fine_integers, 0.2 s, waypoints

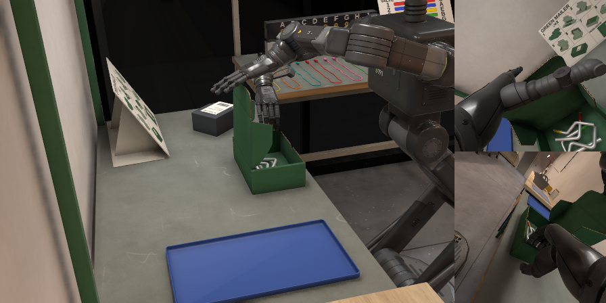R 399 -150 935, 4 26 -97, 11 96 26, 50, tips 15 14 125, 21 79 125, 4 81 125, -12 80 122, -27 82 109. L 519 7 1107, 21 -2 -98, -97 10 -21, 96, tips 122 -1 32, 26 -143 98, 4 -152 103, -17 -141 101, -36 -121 88. Base. Camera 849 1421 1646, -16 -88 -44, -98 21 -6
39897,-14975,93527,1815,30817,4075,5023,1451,1447,12460,2118,7881,12487,387,8058,12470,-1231,8006,12173,-2749,8192,10891,51929,726,110749,-20035,22208,-2320,9600,12183,-80,3152,2603,-14285,9814,425,-15189,10311,-1697,-14134,10127,-3645,-12085,8812,0,0,0

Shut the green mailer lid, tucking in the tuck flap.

39783,-15081,92879,1819,30991,3806,4954,1432,1428,12459,2118,7889,12483,472,7762,12570,-1233,7989,12171,-2736,8183,10890,51426,687,108528,-20058,22239,-2301,9600,12224,-30,3187,2603,-14380,9741,426,-15192,10305,-1692,-14172,10068,-3623,-12033,8814,9,1,3
